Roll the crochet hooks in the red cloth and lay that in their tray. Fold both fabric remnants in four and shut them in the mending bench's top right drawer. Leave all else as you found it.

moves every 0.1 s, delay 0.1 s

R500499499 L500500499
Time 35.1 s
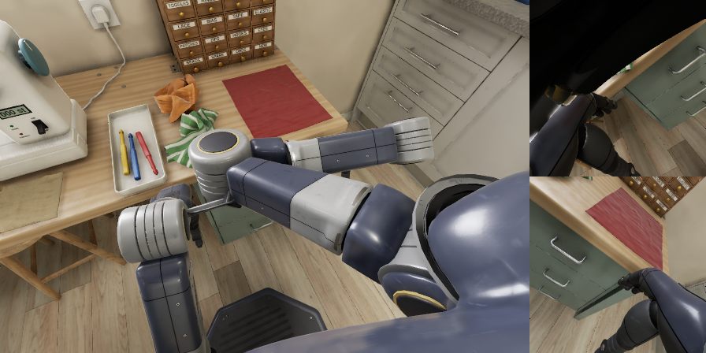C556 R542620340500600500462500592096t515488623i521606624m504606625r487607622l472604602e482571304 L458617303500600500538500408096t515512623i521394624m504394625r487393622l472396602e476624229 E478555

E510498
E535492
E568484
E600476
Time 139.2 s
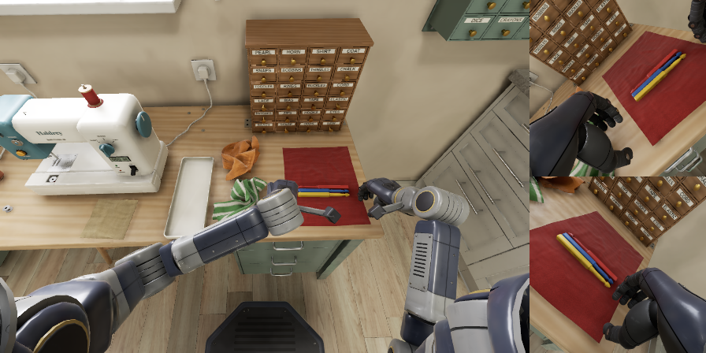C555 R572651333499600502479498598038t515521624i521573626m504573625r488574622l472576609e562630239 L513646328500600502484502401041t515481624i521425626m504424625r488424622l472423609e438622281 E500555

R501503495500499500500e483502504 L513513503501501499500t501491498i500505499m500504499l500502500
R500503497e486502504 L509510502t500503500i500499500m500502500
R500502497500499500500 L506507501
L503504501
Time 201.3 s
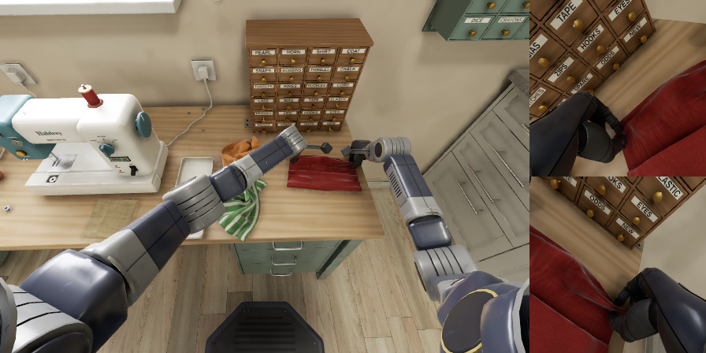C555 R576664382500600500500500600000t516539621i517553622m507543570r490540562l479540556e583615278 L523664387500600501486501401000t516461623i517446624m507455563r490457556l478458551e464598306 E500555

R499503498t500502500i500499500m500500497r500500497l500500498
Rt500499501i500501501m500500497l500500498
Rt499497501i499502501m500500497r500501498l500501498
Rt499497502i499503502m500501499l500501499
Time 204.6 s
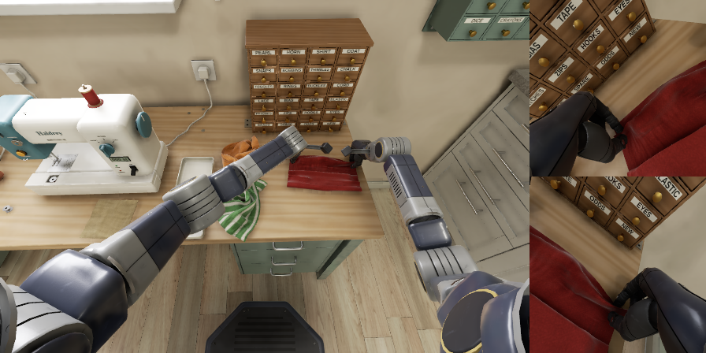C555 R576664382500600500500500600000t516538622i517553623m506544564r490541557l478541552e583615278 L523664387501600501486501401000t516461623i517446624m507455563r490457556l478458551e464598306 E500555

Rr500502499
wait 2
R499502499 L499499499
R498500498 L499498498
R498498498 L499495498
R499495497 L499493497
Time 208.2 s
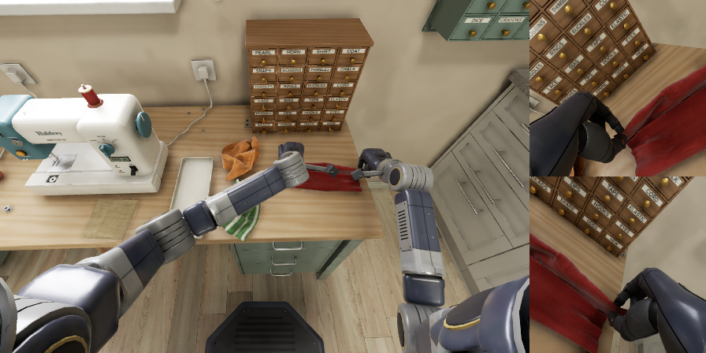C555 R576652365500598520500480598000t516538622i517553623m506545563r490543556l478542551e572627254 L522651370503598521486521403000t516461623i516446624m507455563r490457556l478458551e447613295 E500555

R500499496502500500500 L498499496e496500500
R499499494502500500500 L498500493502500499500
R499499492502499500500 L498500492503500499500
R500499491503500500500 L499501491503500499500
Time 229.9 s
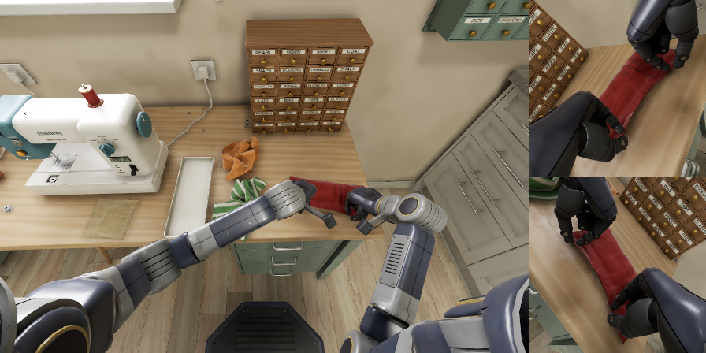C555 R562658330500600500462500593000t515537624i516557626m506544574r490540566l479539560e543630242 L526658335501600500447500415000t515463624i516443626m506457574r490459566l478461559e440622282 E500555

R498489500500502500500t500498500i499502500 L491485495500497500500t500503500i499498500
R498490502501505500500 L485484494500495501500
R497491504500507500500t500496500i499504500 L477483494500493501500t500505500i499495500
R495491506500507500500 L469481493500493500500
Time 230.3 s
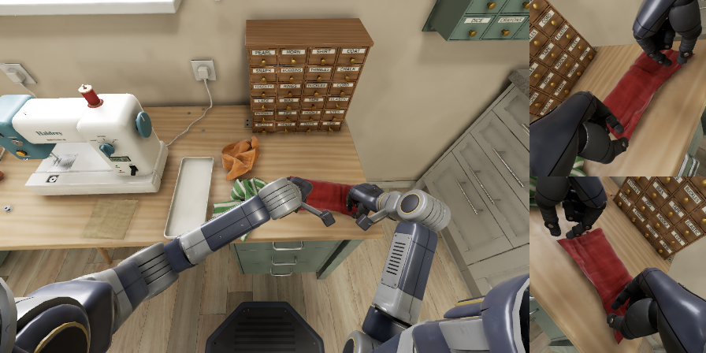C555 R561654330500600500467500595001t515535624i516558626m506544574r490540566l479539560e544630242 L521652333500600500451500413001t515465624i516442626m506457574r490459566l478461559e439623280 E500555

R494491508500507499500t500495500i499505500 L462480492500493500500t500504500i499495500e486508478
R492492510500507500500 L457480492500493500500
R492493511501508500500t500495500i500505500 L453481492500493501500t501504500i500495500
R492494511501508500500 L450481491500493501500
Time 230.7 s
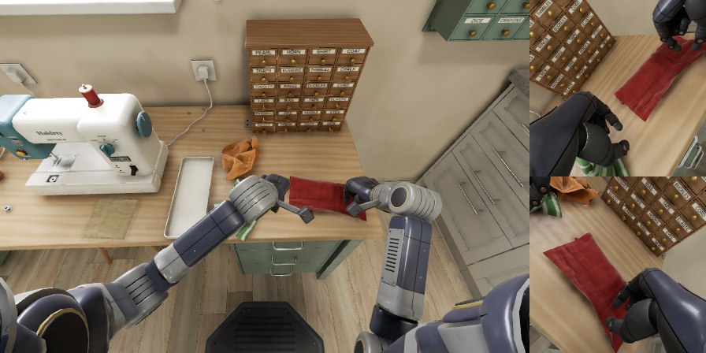C555 R559650334500600500478500598008t515530624i515563626m506544574r490540566l479539560e550631242 L504643330501600501461501408008t515469624i515437626m506457574r490459566l478461559e434626270 E500555

R492495511500507500500t500496500i500505500e526498505 L450482491499493501500t500505500i500495500
R493496511500507500500t500497500e527498506 L451484491499493501500
R495497509500507500500t500495500i499505500e520498507 L453486491500494501500t500504500i500496500
R494498508500505500500i500503500e515498507 L456487491500494501500
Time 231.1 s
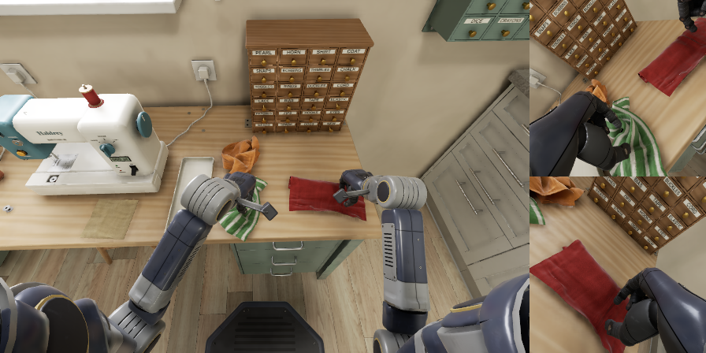C555 R556648340500600500489500599015t515526624i515568626m506544574r490540566l479539560e560630244 L483636327500600500471500404015t515474624i515432626m506457574r490459566l478461559e435630254 E500555

R494499508501504500500t501495500i500504500e513498507 L458488491500495500500t500503500i499497500
R495499508501504500500t500497500e511498507 L459489491500496500500
R495499507500504500500t500496500i500505500 L459490491500496501500t500503500i500498500
R495500507500503500500t500497500 L459490491500496501500
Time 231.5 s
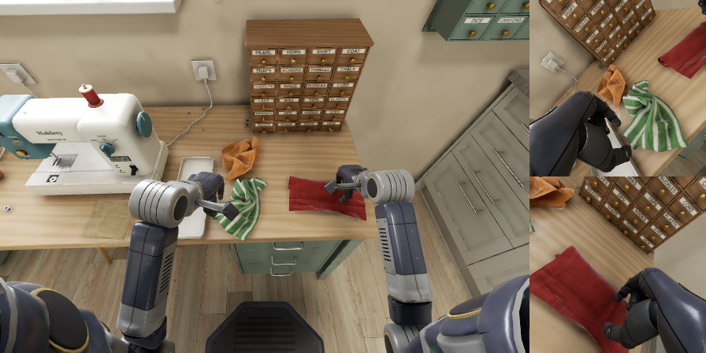C555 R554648343500600500495500600022t515521624i515572626m506544574r490540566l479539560e565629247 L465631323500600501478501402020t515477624i515429626m506457574r490459566l478461559e443631243 E500555

R495500507500503500500t500495500i500504500 L458490491499496500500t500502500i500498500
R495500506500503500500 L458490491499496500500
R495499506500503500500t500495500i500504500 L458490490500496501500t500502500i500498500
R495499507501503500500t500497500 L458490490500496501500
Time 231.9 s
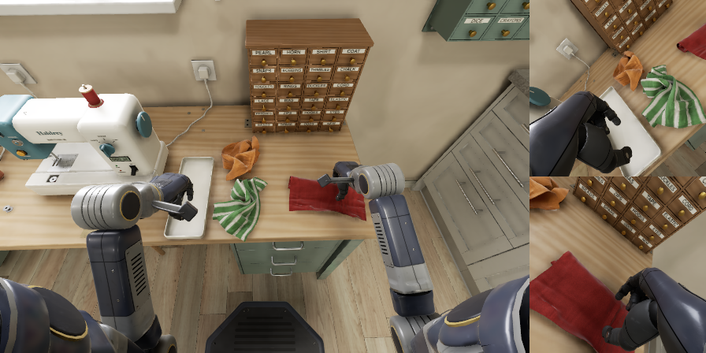C555 R551648347500600500500500600029t515516624i515577626m506544574r490540566l479539560e569628251 L446626320500600500484500401023t515479624i515427626m506457574r490459566l478461559e445631242 E500555

R495500507501503500500t500496500i500505500 L458491490500496500500t500503501i500498500
R495500506500503500500 L458492490500496500500
R495500506500503500500t500495500i500504500 L458493490500496500500t501502500i500498500
R496500506500503500500 L458493490500496500500i500498500
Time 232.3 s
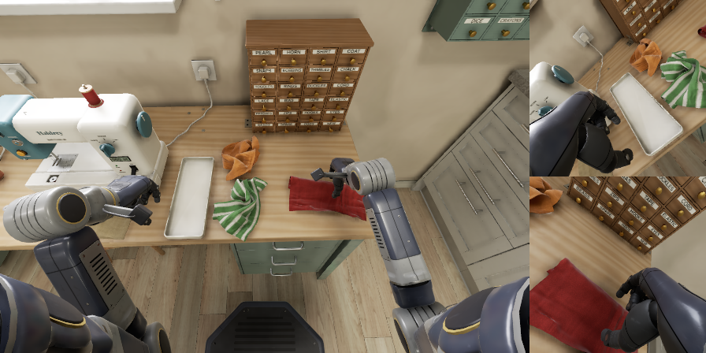C555 R549648350500600500505500600036t515512624i515582626m506544574r490540566l479539560e572627255 L428623315500600500490500400027t515482625i515425626m506457574r490459566l478461559e442631245 E500555

R496500506500503500500t501495500i500504500 L458494490500496501500t500502500i500497500
R496500505501503500500 L458494490499496501500t500502500e475497504
R496501505501503500500t500496500i500504500 L460495490499496500500t500502500
R496501504500503500500t500498500 L463496490500497500500
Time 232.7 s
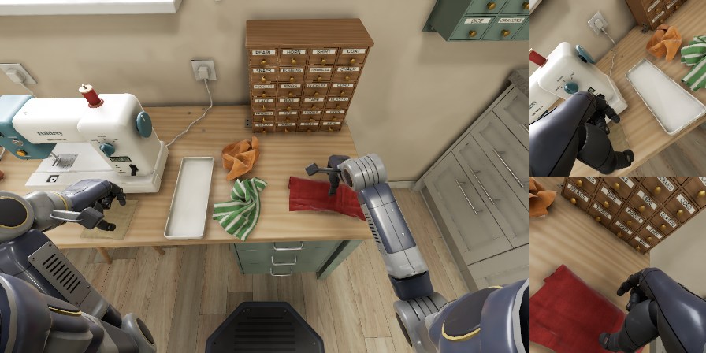C555 R548649353500600500510500600043t515507625i515586626m506544574r490540566l479539560e573626258 L410620311500600500497500400030t515484625i515422626m506457574r490459566l478461559e433630248 E500555

R497501503t500498500i500503500 L471498492500498500500t500501500i500499500
R499501502500501500500t500499500 L479498494500498500500t500501500
R500500501500501500500 L488499496
L495499498
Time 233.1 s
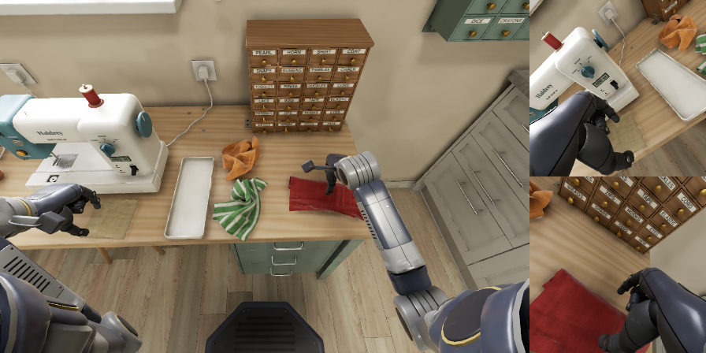C555 R547649354500600500512500599047t515505625i515589626m506544574r490540566l479539560e574626261 L398619309500600500500500400032t515485625i515421626m506457574r490459566l478461559e426628248 E500555

hold
hold
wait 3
L502500499
hold
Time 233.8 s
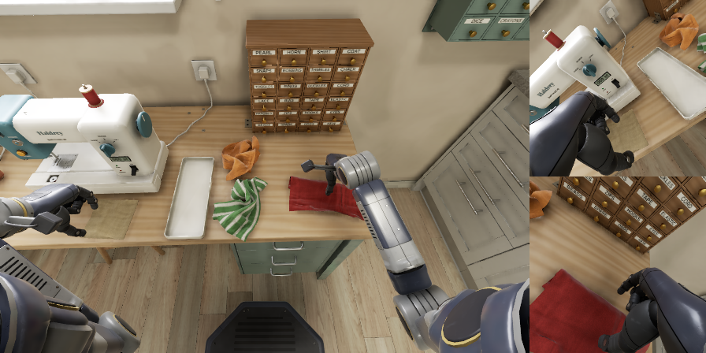C555 R547649354500600500512500599047t515504625i515589626m506544574r490540566l479539560e574625261 L398619308500600500500500400032t515486625i515421626m506457574r490459566l478461559e425628249 E500555

hold
hold
Rt500499500m500500501
Rt500496500i501505500m499501512r500499505l500499501
Rt500490500i503511500m498512533r499501525l502497513
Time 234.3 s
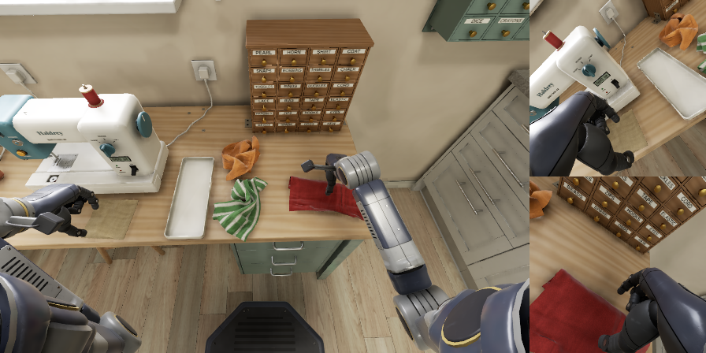C555 R546649354500600500512500599048t515504625i515590626m506543575r490540566l479539560e574625261 L398619308500600500500500400032t515486625i515421626m506457574r490459566l478461559e426628249 E500555

Rt500486499i505513499m498541546r496527550l499509538
Rt500488498i505510498m499554537r497559549l493542546
Rm500544516r499558528l491562529
Rm500527502r500541505l494553505
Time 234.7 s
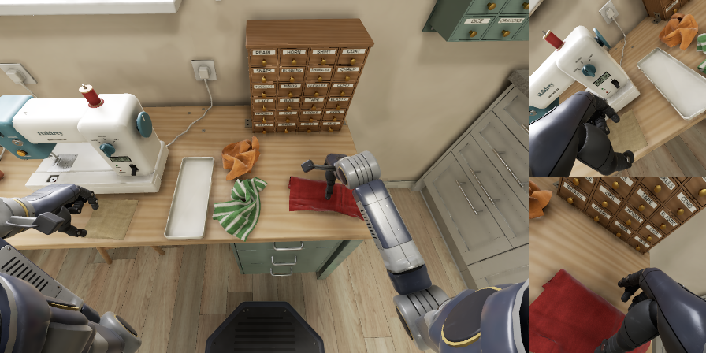C555 R546649354500600500512500599091t515490623i520603625m504588625r487579622l475562607e574625261 L398619308500600500500500400032t515486625i515421626m506457574r490459566l478461559e426628249 E500555

Rt500499500r501518498l499525494
Rl501510495
Rm500502500
Rr500501500
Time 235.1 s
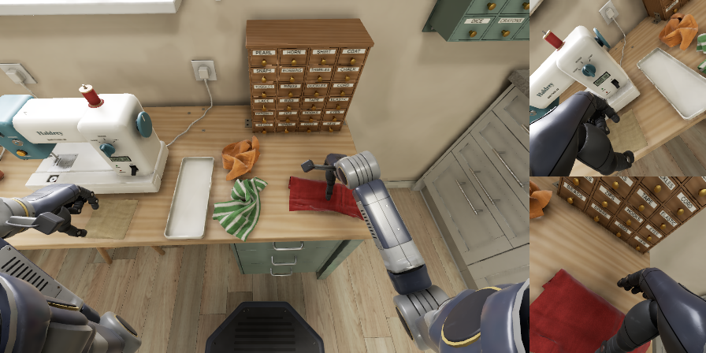C555 R547649354500600500512500599096t515488623i521603625m504606625r488606622l472601604e574625261 L398619308500600500500500400032t515486625i515421626m506457574r490459566l478461559e426628249 E500555

hold
R500501500t500503501i500500501m500499500r500498500l500499500
R500503500t500507502i500498501m500497501
R499505501500501500500t500504501i500497500m500495500r500495500l500498501
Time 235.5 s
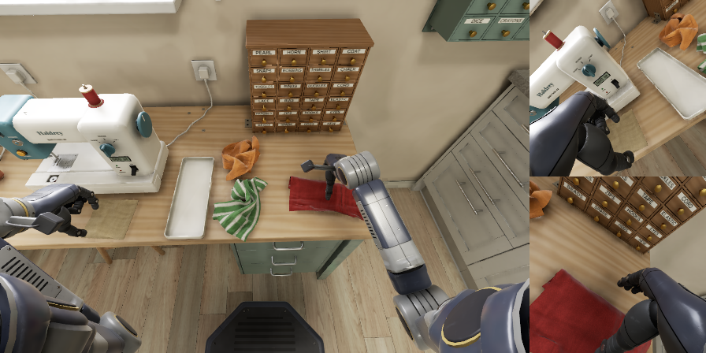C555 R546650355500600500512500599096t515489624i521602625m504606625r488606622l472603603e574625261 L398619308500600500500500400032t515486625i515421626m506457574r490459566l478461559e426628249 E500555

R498508501t500502501i500499500m500499500r500495500l500498501
R498510502t500505501i500498501m500499500r500493500l500495503
R498511502501501500500t500503500i500497500m500497500r500498500l500501500
R499511501t500510500i500490500m500488500r500495500l500496502
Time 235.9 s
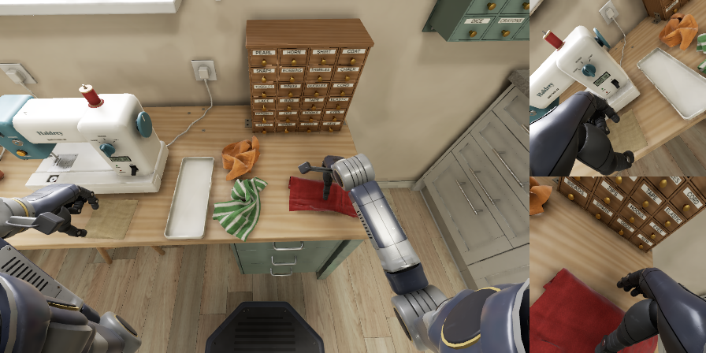C555 R546653356500600500513500599092t515495625i521600626m504603625r488599622l472600605e573626261 L398619308500600500500500400032t515486625i515421626m506457574r490459566l478461559e426628249 E500555

R500510500r499495500l500493503
R500509500t500500499i500502500m500501500r499496500l500495502
R500509500t500494499i500499500m500498500r500498500l500502499
R500509499t500499500i500501500m500500499r500497500l500498501e501500499
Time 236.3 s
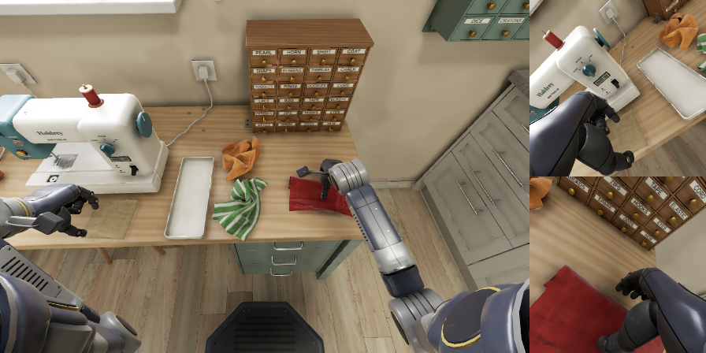C555 R545658356500600500514500599079t515501625i521595626m504595626r487594622l472595607e572627260 L398619308500600500500500400032t515486625i515421626m506457574r490459566l478461559e426628249 E500555

R501508499t500507501i500496500m500496500
R501507499t500501499i500500499m500497500
R500506499t500501499i500498499r500499500
R500505499t500500499
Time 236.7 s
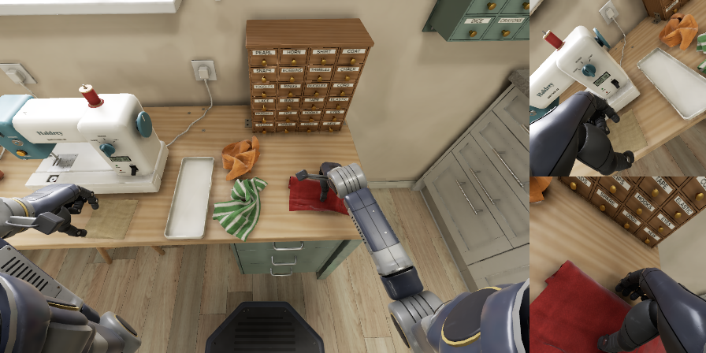C555 R545662356500600500514500599074t515502625i521591625m504591625r487592622l472593608e571627259 L398619308500600500500500400032t515486625i515421626m506457574r490459566l478461559e426628249 E500555

R500503499t500504500i500497500m500498500
R500502499t500501500i500500501m499500500
Rm500501500
Ri500501500m500501500
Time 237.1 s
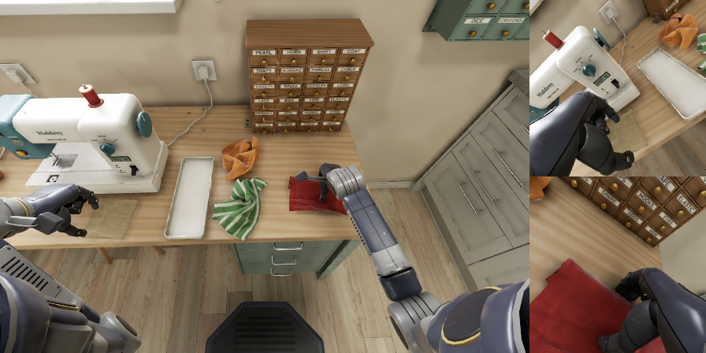C555 R545663356500600500514500599071t515504624i521590626m504590625r487591622l472592608e571627258 L398619308500600500500500400032t515486625i515421626m506457574r490459566l478461559e426628249 E500555

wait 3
Rt500505500i500495500m500495500r500495500l500494501
hold
Rt500505500i500495500m500495500r500495500
Rt500503500i500499500m500499500r500494500l500496500
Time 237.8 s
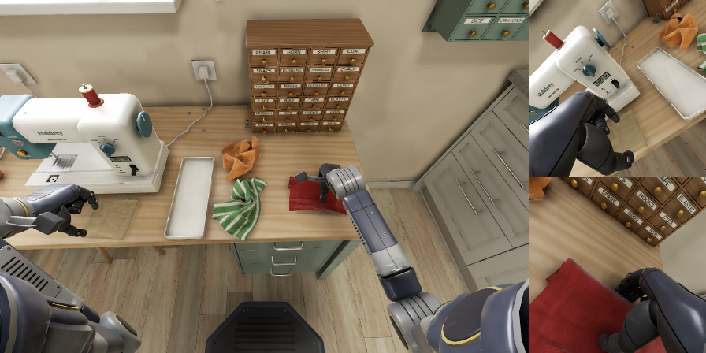C555 R545663356500600500514500599065t515507624i521587625m504587625r487587622l472587609e571627258 L398619308500600500500500400032t515486625i515421626m506457574r490459566l478461559e426628249 E500555

Rt500510500i500495500m500497500r500494500l500496500
Rt501516499i500492500m500496500r500495500
Rt501517498i500490499m500494499r500496500l500497500
Rt501515498i500490499m500492499r500494500l500495500
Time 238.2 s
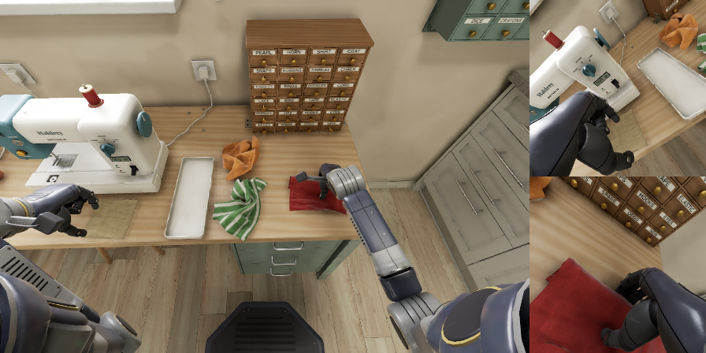C555 R545663356500600500514500599051t515516624i521581625m504583625r487581622l472583609e571627258 L398619308500600500500500400032t515486625i515421626m506457574r490459566l478461559e426628249 E500555

Rt500512498i500490499m500492499r500493500l500493500
Rm500493500r500494500l500494500
Rt500512498i500490499m500493500r500494500l500495500
Rt500513497i500490498m500493499r500497499
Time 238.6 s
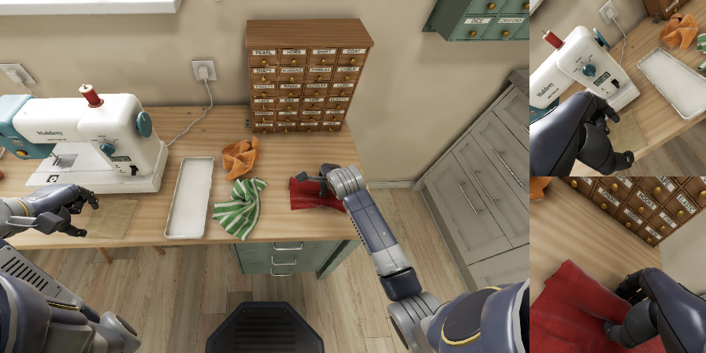C555 R545663356500600500514500599039t516523624i521576625m504577625r487575622l472576609e571627258 L398619308500600500500500400032t515486625i515421626m506457574r490459566l478461559e426628249 E500555

Rt500514497i500489499m500493499r500497499l500497500
Rt500515497
hold
Ri499489498m500493499l500498500
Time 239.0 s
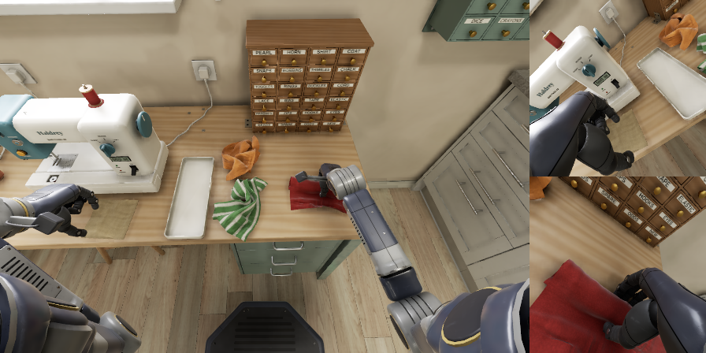C555 R545663356500600500514500599039t516522624i521575626m504576625r487574622l472572609e571627258 L398619308500600500500500400032t515486625i515421626m506457574r490459566l478461559e426628249 E500555

Rt501516497
Rt501517496
Ri500489498m501493498
hold
hold
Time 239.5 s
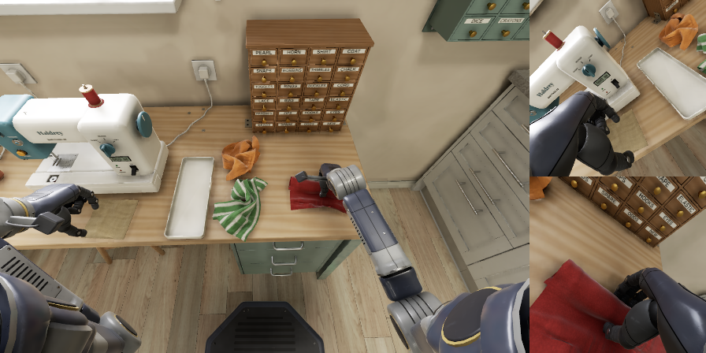C555 R545663356500600500514500599038t516522624i521575626m504575626r487574621l472570609e571627258 L398619308500600500500500400032t515486625i515421626m506457574r490459566l478461559e426628249 E500555

hold
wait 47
R501499499
hold
R501497499
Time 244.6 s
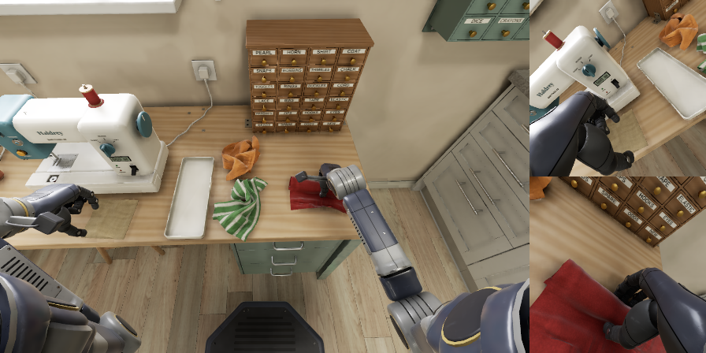C555 R545663356500600500514500599038t516522624i521575626m504575625r487574621l472570609e571627258 L398619309500600500500500400032t515486625i515421626m506457574r490459566l478461559e426628249 E500555

R500496499
R500493499
R500491499m500494499
R500490499
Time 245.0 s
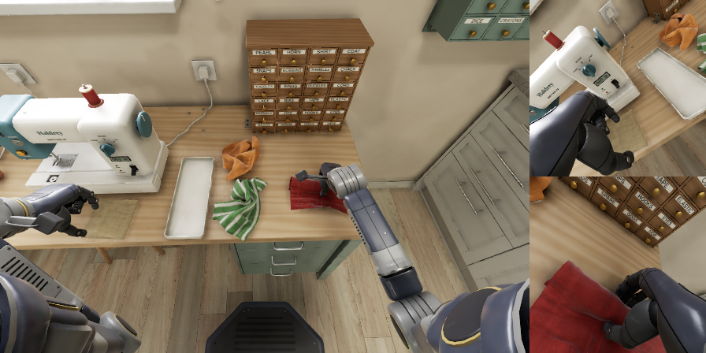C555 R545661356500600500514500599037t516522624i521574626m504574625r487573621l472570609e571627258 L398619308500600500500500400032t515486625i515421626m506457574r490459566l478461559e426628249 E500555

R501490499
R501489498i500489498
R500488498500498500500
R499487498500497500500l501499500
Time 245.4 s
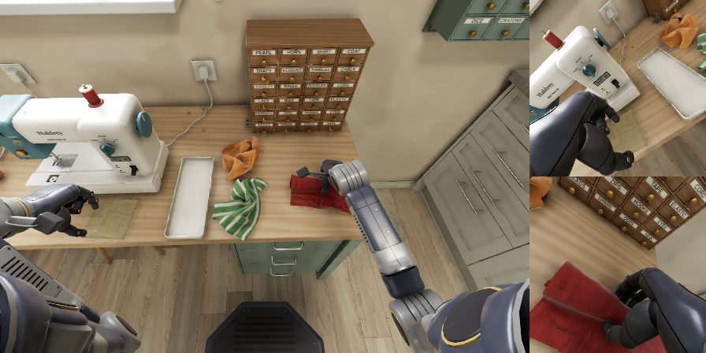C555 R545657356500600500514500599037t516522624i521574626m504574626r487573621l472570609e572627259 L398619308500600500500500400032t515486625i515421626m506457574r490459566l478461559e426628249 E500555

R498485498500496500500m500494498
R496484497500496500500
R496483497500496500500
R495481497500496500500
